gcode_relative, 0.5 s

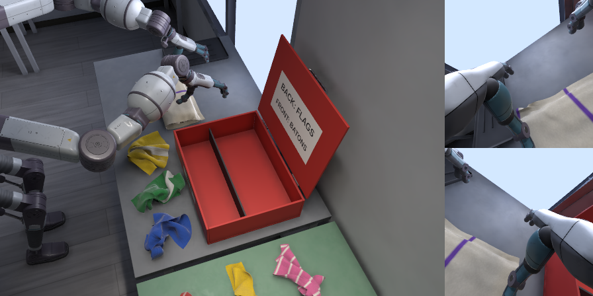R 936 -67 80, -7 0 -100, 100 1 -7, 119, tips 21 -41 132, 30 157 133, 6 157 134. L 937 180 80, -7 1 -100, -100 0 7, 119, tips 21 40 133, 30 -155 135, 6 -156 136. Base. Camera 635 -1239 1254, 20 59 -78, 95 -32 0

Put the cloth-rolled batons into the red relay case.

T1 G91 G1 X-36.6 Y8.6 Z-8.0 A0.1 B-1.7 C1.4 S119.0
T1 M100 (thumb) 0.0 5.7 6.4
T1 M100 (index) -0.1 -4.3 4.8
T1 M100 (middle) 0.0 -6.4 5.7
T2 G91 G1 X-35.7 Y-8.2 Z-7.7 A0.0 B-1.8 C-1.3 S119.0
T2 M100 (thumb) 0.5 -4.4 4.5
T2 M100 (index) -0.1 4.3 2.9
T2 M100 (middle) -0.1 2.9 2.3
